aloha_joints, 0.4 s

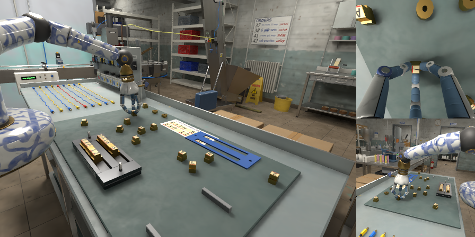R joints -61 74 -70 88 75 64 105, 595 184 37, 11 -2 -99, -60 -80 -6, 18, tips 0 -18 147, 15 9 147, -14 8 146. Torso joints 590. Base. Camera 178 -646 346, 61 71 -35, 77 -64 4
[-1.059, 1.297, -1.216, 1.536, 1.304, 1.115, 1.832, 0.13, 0.000, -0.018, 0.147, 0.015, 0.009, 0.147, -0.014, 0.008, 0.146, 0.590, 0.000, 0.000, 0.000]

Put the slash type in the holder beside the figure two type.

[-1.074, 1.266, -1.258, 1.554, 1.284, 1.155, 1.818, 0.00, 0.000, -0.010, 0.144, 0.007, 0.003, 0.143, -0.007, 0.004, 0.143, 0.590, 0.000, 0.000, 0.000]
